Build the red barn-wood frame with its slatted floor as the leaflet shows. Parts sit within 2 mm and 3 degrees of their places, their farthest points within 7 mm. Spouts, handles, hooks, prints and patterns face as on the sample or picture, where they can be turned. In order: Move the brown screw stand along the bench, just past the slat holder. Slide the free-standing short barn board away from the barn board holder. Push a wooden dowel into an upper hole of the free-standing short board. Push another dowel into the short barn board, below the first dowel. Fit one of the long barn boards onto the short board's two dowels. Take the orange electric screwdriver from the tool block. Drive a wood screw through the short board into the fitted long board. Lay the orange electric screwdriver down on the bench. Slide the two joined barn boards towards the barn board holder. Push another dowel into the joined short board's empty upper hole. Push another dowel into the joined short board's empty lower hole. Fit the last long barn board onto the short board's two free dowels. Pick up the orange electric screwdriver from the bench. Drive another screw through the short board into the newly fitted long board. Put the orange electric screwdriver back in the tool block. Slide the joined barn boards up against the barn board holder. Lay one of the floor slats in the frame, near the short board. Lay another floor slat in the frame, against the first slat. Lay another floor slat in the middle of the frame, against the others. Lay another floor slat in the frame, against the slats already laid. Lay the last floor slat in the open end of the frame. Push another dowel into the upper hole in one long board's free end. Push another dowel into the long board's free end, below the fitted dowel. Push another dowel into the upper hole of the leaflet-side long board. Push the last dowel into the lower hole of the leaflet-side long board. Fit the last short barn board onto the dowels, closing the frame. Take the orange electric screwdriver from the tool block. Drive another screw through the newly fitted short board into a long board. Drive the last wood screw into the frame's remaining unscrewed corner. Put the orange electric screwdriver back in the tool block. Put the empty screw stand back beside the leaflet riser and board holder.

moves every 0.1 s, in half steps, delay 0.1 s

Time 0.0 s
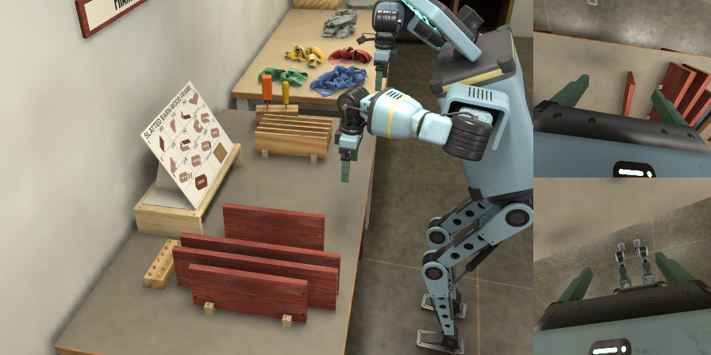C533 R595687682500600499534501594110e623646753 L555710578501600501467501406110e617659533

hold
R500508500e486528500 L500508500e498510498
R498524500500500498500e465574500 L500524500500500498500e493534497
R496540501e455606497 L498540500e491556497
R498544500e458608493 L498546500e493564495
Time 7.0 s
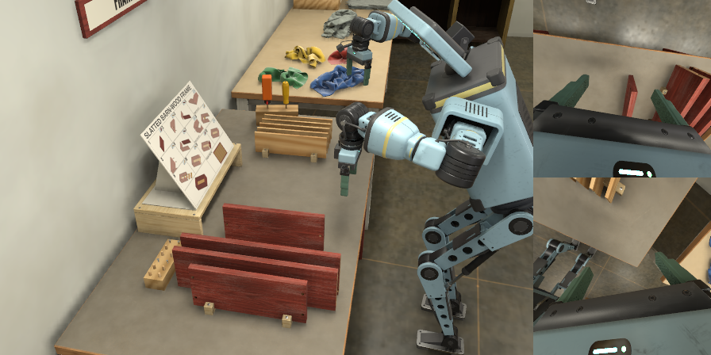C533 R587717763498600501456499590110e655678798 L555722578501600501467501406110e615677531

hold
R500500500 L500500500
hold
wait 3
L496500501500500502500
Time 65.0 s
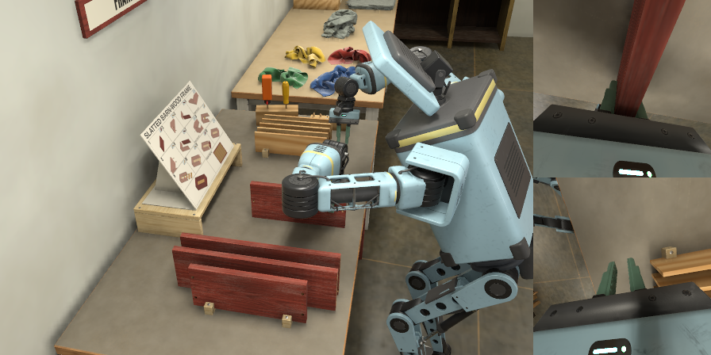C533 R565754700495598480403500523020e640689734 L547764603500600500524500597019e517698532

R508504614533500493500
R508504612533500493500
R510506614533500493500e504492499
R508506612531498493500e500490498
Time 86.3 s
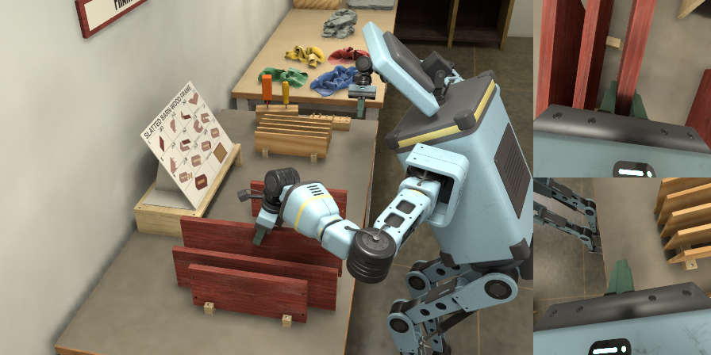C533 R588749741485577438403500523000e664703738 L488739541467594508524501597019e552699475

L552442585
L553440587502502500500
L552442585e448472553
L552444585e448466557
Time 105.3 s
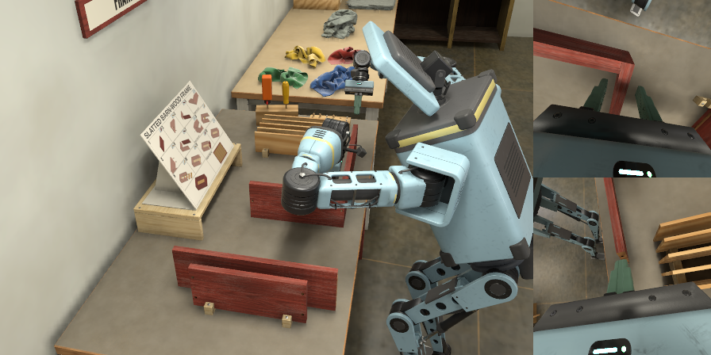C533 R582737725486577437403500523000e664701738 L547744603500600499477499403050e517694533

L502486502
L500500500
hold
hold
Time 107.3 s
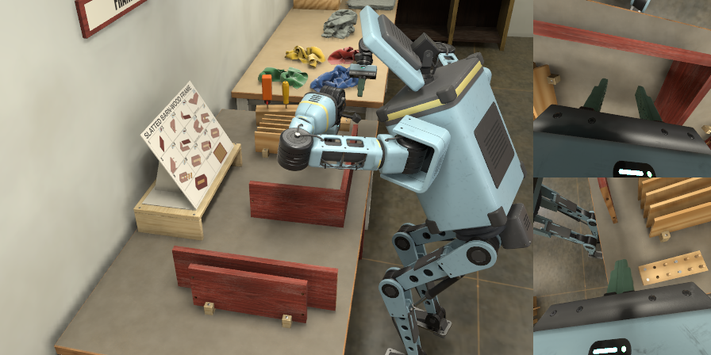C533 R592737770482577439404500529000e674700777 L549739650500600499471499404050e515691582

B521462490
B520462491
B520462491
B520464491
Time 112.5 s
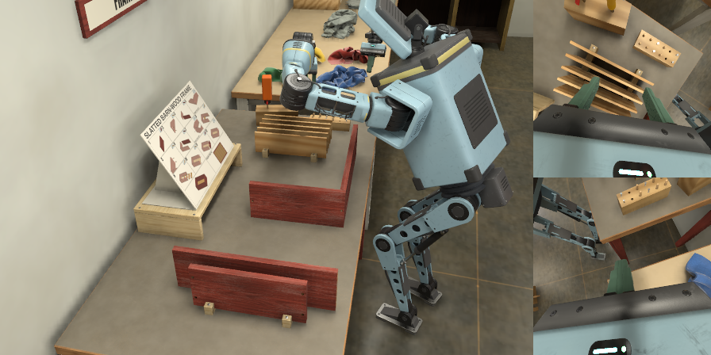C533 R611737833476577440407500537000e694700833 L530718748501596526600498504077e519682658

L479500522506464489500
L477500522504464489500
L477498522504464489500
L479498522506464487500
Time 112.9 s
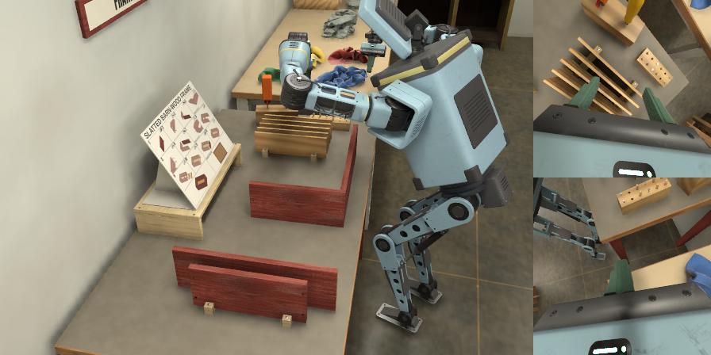C533 R611737833476577440407500537000e694700833 L526718753501595530594489531077e520682660

L479500522506466487500e501498508
L479500522504466487500e504492510
L479498522504464487500e502498514
L479500522506464487500e500506512
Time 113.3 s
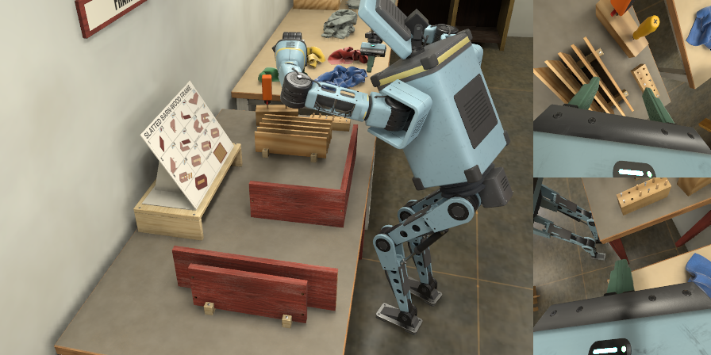C533 R611737833476577440407500537000e694700833 L521718758502594534581479555077e520682663

L477500522506466487500e502500510
L477500522506466487500e502498512
L479498522506466487500e502500512
L479500522504466485500e503502516
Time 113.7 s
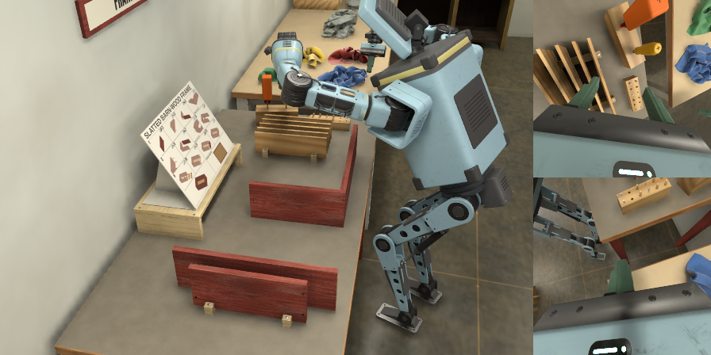C533 R611737833476577440407500537000e694700833 L516718763501592538561469573077e520682666

L477500522504466485500e503504516
L477496522506466485500
L477502520505466483500
L479502522505466483500
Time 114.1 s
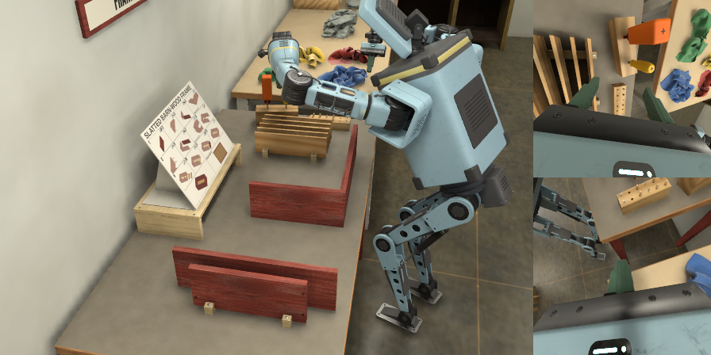C533 R611737833476577440407500537000e694700833 L511718768501591542536461585077e521683669

L479500522506466485500
L479498522506466485500
L479498522505468483500
L477500522505468481500
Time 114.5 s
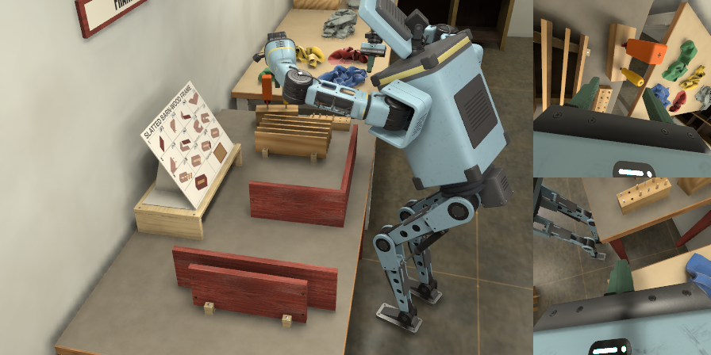C533 R611737833476577440407500537000e694700833 L507718773501589545507455589077e521684673

L477500522505468481500
L479500522505468483500
L479500522505466483500
L479500522505466481500
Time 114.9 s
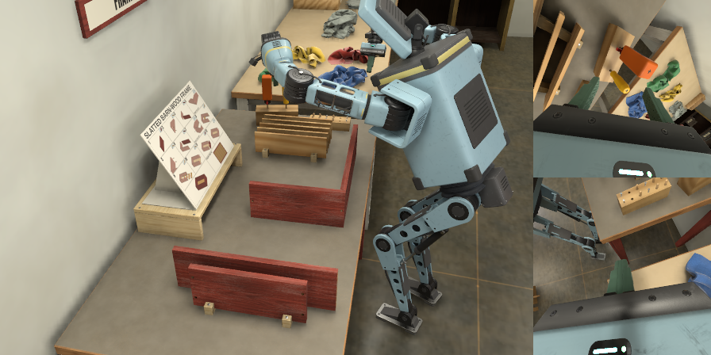C533 R611737833476577440407500537000e694700833 L502718777502587549479452585077e523685677

L479498522505468481500
L479498522505470481500
L479502520505468481500
L483504517505470481500
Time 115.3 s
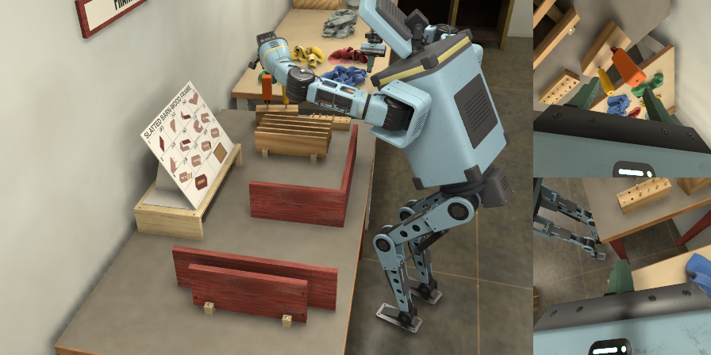C533 R611737833476577440407500537000e694700833 L498718782502585552452455575077e524686683

L489502510502482488500
L497500505
hold
hold
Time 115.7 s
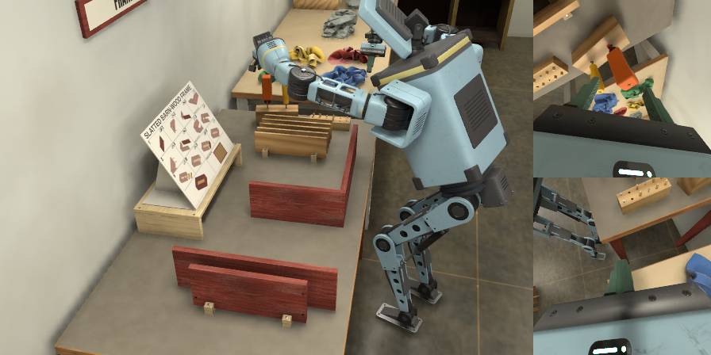C533 R611737833476577440407500537000e694700833 L495718785502584554437459566077e526686686

hold
hold
L500502498
hold
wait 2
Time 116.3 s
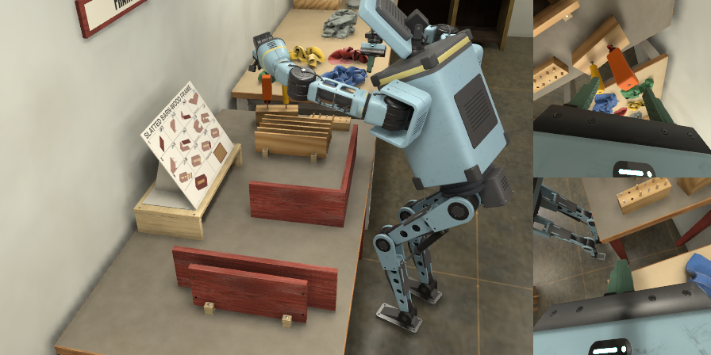C533 R611737833476577440407500537000e694700833 L495718785502584554438459566077e525686685

L495506505503486491500
L490510512505474483500
L490516512505470479500
L491518510504468477500
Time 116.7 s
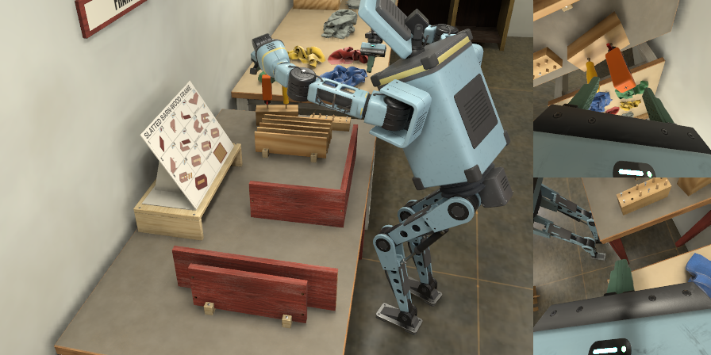C533 R611737833476577440407500537000e694700833 L494720786502583556427463557077e525687686

L495522507504468477500
L496524503505470479500
L498526500505470479500
L498528500506470477500
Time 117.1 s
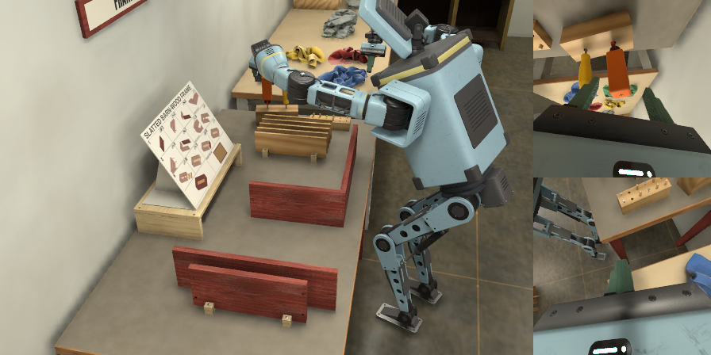C533 R611737833476577440407500537000e694700833 L493725787502581559410476536077e525690686

L500530502506472477500
L500530502504472477500
L500524500505474479500
L500522500503478481500
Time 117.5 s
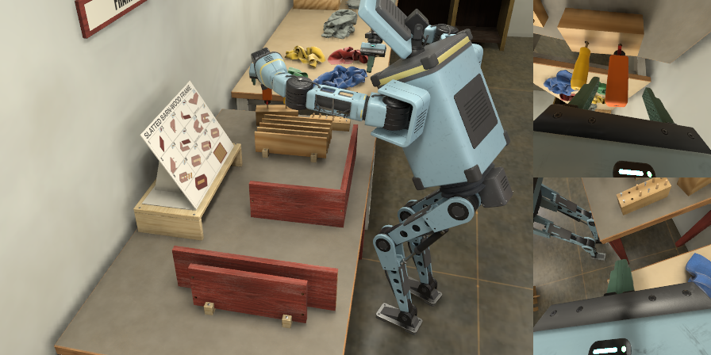C533 R611737833476577440407500537000e694700833 L493731788502578563401492514077e523694683

L500516500502486488500
L500508502501492494500
L500504500
hold
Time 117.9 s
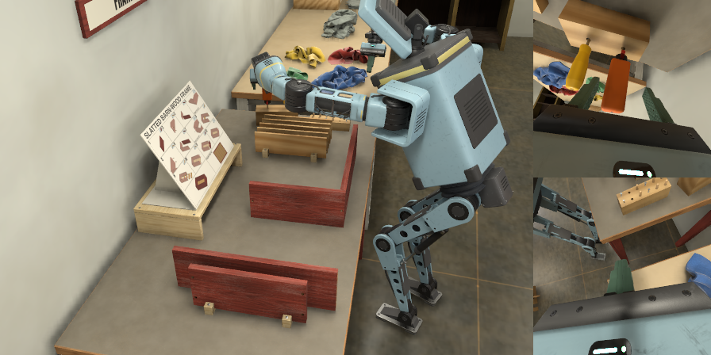C533 R611737833476577440407500537000e694700833 L493734788502577564400500504077e523696682

hold
hold
L501506506
L504512513
L510522523
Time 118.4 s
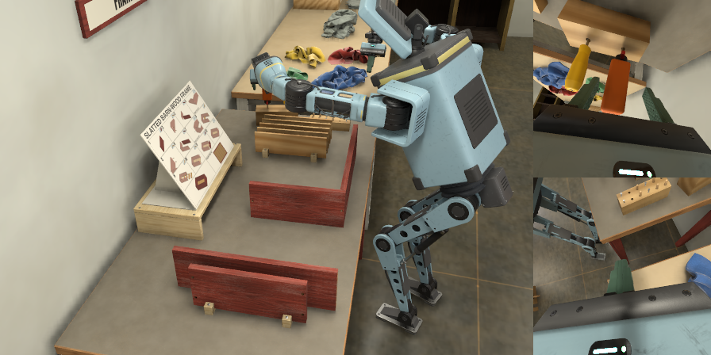C533 R611737833476577440407500537000e694700833 L493735789502577564400500504077e523696682

L511530529500502500500
L508532527
L506526523
L503522518
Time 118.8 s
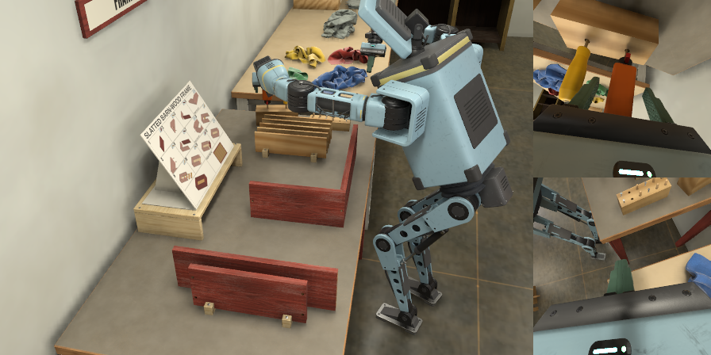C533 R611737833476577440407500537000e694700833 L495741794503577564400500505077e525700688

L501518516
L500512510
L501508506
hold
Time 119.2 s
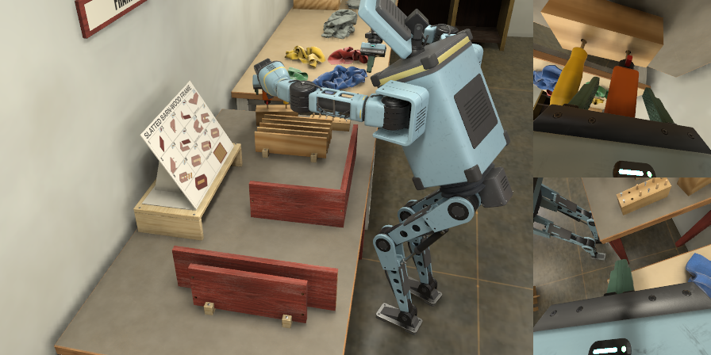C533 R611737833476577440407500537000e694700833 L495744797503577564400500505077e527702692

hold
L498500500500500500460
L498500500500500500460
L500500500500500500460
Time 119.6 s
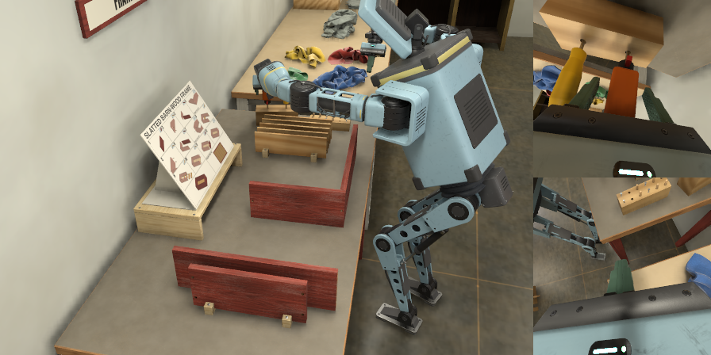C533 R611737833476577440407500537000e694700833 L495745797503577564400500505069e528702692

L502500500500500500460
L500500500500500500460
L500500500500500500490
L500500500500500500490
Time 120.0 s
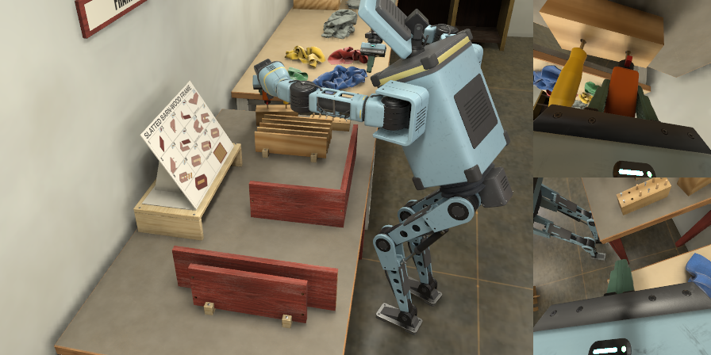C533 R611737833476577440407500537000e694700833 L495745797503577564400500505042e528702692

L500500500500500500490
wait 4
L500496500
L500490500
L500478500
L500466500
L502456500
L500448500
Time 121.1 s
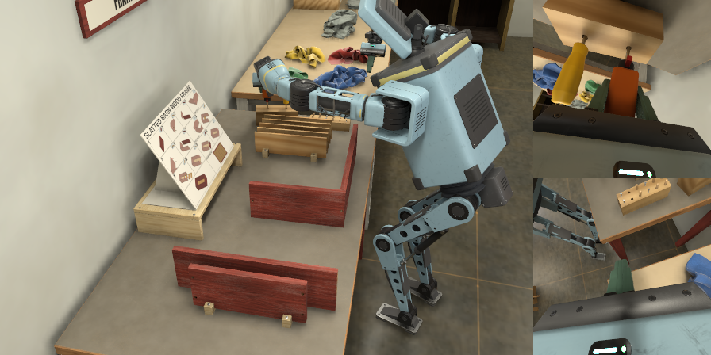C533 R611737833476577440407500537000e694700833 L495741797503577564400500505042e528700693

L500446498
L500450500
L502458500
L502464500502500500500
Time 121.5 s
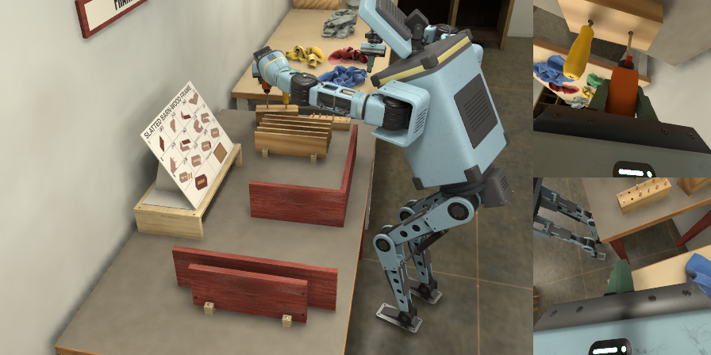C533 R611737833476577440407500537000e694700833 L495731797503577564400500505042e528695693

L500476498
L500484500
L500492500
L500496500
